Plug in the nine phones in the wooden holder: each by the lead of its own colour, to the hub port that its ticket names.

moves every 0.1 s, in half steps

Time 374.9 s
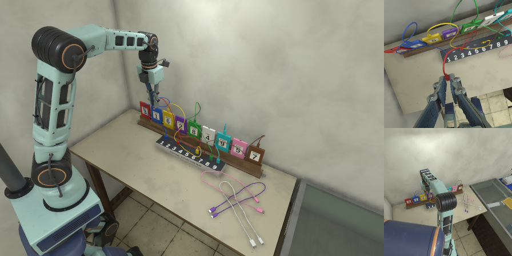C538 R456634477503599510584502445011e417547392

R455474591523498482500e481496506
R454474594525498481500
R454478596527498481500
R451484597529498480500
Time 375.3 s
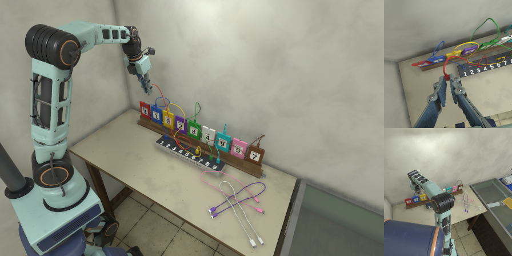C538 R446629497517595527585500447011e413546395

R453492597530500479500
R456508595530500479500
R459526592529498482500
R464550581528498484500
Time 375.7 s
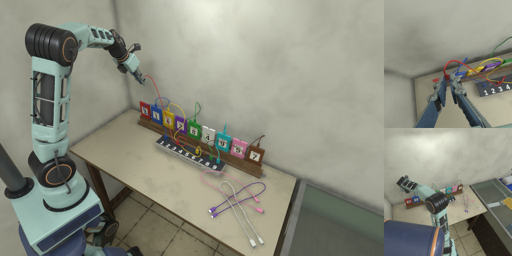C538 R436631518529584546585499447011e410547401

R472572565526500485500
R481590544521500487500
R490598528515498490500
R498590512510498494500
